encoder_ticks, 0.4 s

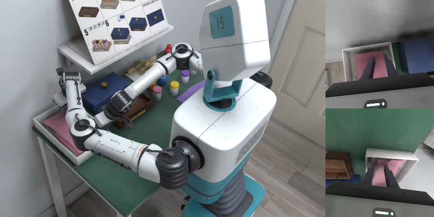R joints 89 -3 -104 82 -116 67 96, 513 120 56, 42 14 -89, 1 99 16, 34. L joints 80 14 -84 49 72 -66 -146, 699 117 57, 35 -9 -93, -6 -100 8, 34. Torso joints 328. Base. Camera -265 753 1194, 42 -58 -70, -76 -64 8
3057,2010,862,2976,732,2811,3144,34,2955,2204,1095,2604,2868,1293,388,34,328,0,0,2048

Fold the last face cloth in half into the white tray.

3115,2025,907,3040,800,2881,3114,34,2987,2301,1122,2756,2901,1241,460,34,329,0,0,2048
